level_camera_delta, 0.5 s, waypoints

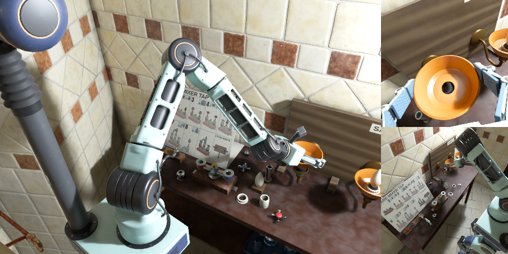R 367 759 814, 65 57 50, 61 0 -79, 123. Camera 991, -4 61 79, 100 6 0

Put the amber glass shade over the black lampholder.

R508508525500497500495
